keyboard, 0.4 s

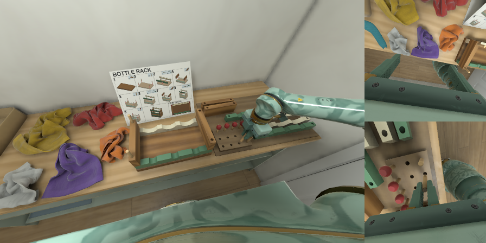R 295 487 291, 0 100 -1, 20 -1 -98, 10. L -527 176 228, 0 100 0, 98 0 20, 110. Base. Camera 596, 0 80 61, 100 0 0

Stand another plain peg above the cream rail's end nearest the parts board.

R> a30 r28 w19 x10
